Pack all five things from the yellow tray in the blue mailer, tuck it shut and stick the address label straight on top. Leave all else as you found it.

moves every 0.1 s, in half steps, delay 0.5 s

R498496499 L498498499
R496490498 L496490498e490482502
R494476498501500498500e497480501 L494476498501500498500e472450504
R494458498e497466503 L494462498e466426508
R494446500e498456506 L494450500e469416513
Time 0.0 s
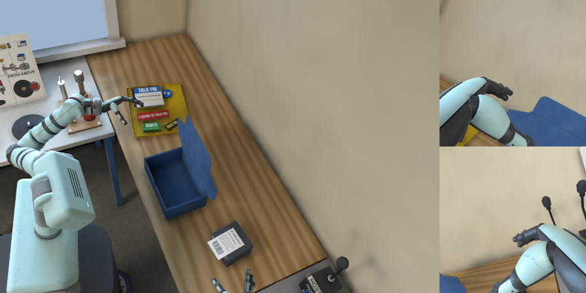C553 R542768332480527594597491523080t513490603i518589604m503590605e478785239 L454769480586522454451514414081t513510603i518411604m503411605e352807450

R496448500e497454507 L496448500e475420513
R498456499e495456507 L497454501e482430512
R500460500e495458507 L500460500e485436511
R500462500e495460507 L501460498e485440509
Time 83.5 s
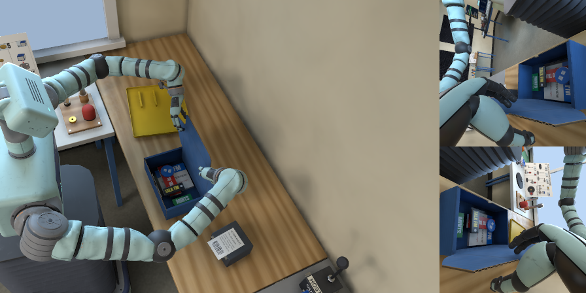C553 R529788426523588541413500549052t513507605i518571606m504572605e490760350 L500788488546588491518500598052t512493605i517428606m504429606e416756523

R484498491500528500500 L485496489500472500500
R483496493502530501500 L485494489500470500500
R485496494502532501500 L487496490500468500500
R484498496500532500500t500502500i500499500m500498500 L489498491500468500500
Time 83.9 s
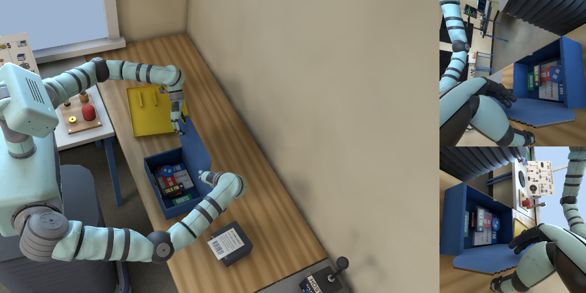C553 R530794426524588540414500550052t513507605i518571606m504572605e489763351 L501794488546588492517500599052t512493605i517428606m504429606e416759522

R486498498500532500500t501508499i500495499m500496499 L491498490500468500500
R487498499502532501500t502514499i500491499m500494499 L492498488500468500500
R487498499503530499500 L492498488500468500500t502496500m499501500
R487498501501530498500i500494500m499493500 L494498489500470500500t502491500i500503500m499502500
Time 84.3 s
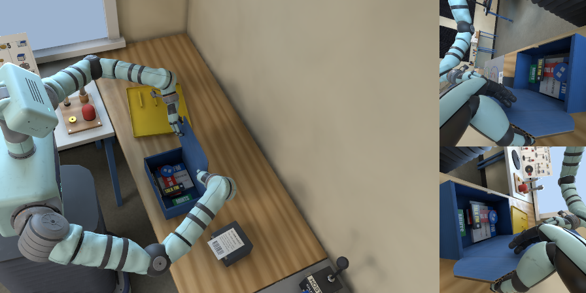C553 R527794425532588534427500568052t512506605i518571606m504572605e487768343 L498794486547588502495500600053t512493605i517428606m504428606e410760525

R486498503500530500500t501505500m499494500 L495498487500470500500t502488500i500505500m499503500
R487498505500530500500 L495498487500470500500t502488500i500506500
R487500505500528500500t501500500i500502500m500499500 L496498488500472500500t502493500i500503500
R487500505500528500500t501498500i500504500m500502500 L497500486500472500500t501497500i500500499m500501500
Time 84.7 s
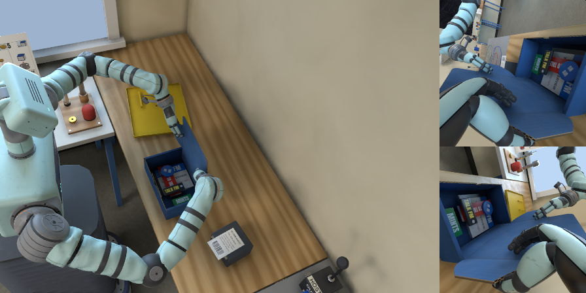C553 R525794425539588526445500584042t512512604i518565605m504570605e485771336 L496794485544588514471500596054t511494604i517428606m504428605e405758527

R489498506500528500500t501494500i500507500m500506500 L497500486501472498500t501500500i500498500
R489498506500526500500t501497500i500504500m500503500 L499498487501474498500t501501500i500499500m500501500
R484498507500516500500t501498500m500503501 L498498484500482500500t501501500i500501500m499501500
R482498508t502501500i500497500m500499501 L496498479i500503500m499502500
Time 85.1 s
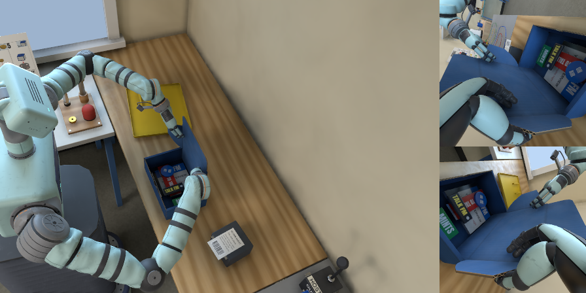C553 R522795425544588516466500594033t512516604i518561605m503563605e484773333 L495794483540589523450500587042t512487604i517433606m504430605e404757528

R482498508t502509500i500496500 L496496479t501495500
R484496508t502517498i500491499m500495499 L495496481t502487498i500506499m500503499
R486496507t502523496i500488498m500494498 L497498481t502479496i500510498m500505499
R487498505t501516497i500493499m500496499 L498498484502502501500t502483497i500508499m500504499
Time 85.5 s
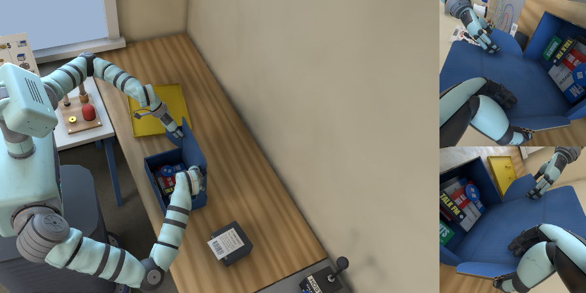C553 R520795426546588508485499599043t511511604i518567605m504566605e483774334 L495794481535588530434500575043t511488604i517432606m504433605e405758527

R490496504500496500500t502515496i500493499m500495499 L496496488502506501500t502486497i500506499
R491494501500490500500t501508498i500498500m500497500 L495494491500510500500t502494499i500501500
R493494497499486502500t501508498i500497500m500497500 L493494495499514502500t501494499i500501500
R494494493499486502500t501504499i499500500m500499500 L491496496499514502500t501497499i500499500
